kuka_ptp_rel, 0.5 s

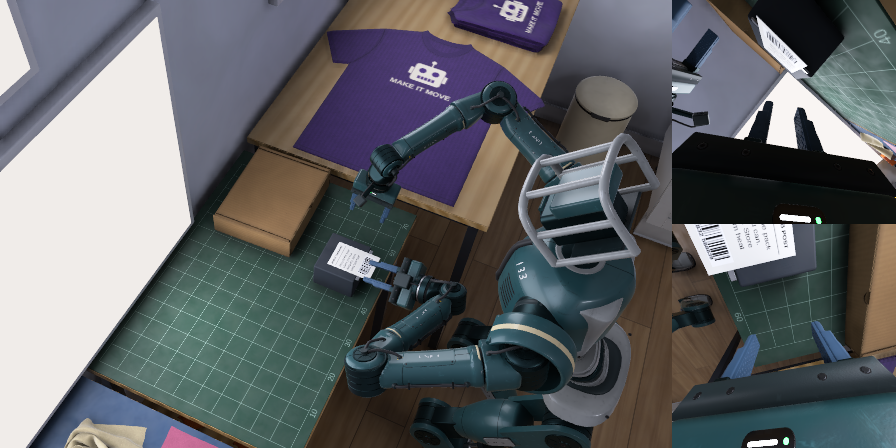R joints 111 24 -117 88 -76 70 -36, 525 -108 126, 12 0 -99, 99 7 12, 74. L joints 78 29 -110 136 -8 -105 -48, 435 68 139, 97 -5 -25, -7 88 -46, 31. Torso joints 265. Base. Camera 161 1007 1579, 23 -57 -79, -89 -44 6

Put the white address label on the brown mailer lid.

L: PTP_REL {A1 -7.69, A2 -4.11, A3 3.53, A4 -2.08, A5 -4.17, A6 -4.76, A7 13.62}
